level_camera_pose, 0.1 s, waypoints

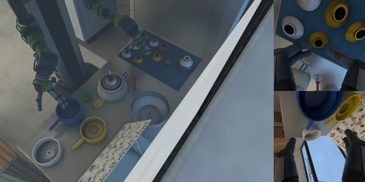R -409 900 473, 23 76 -60, 94 -32 -5, 126, tips 0 -75 146, 12 74 147, -12 74 147. L 19 1008 918, 0 100 0, 99 0 -16, 36, tips 0 27 129, 12 -26 131, -12 -26 131. Base. Camera 1844, 1 85 53, 100 -1 0
R398725368523576440594468495126t500500500i500500500m500500500 L505752479500600500599500484036t500500500i500500500m500500500 B500500500

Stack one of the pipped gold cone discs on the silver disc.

L505759479500600500599500484036
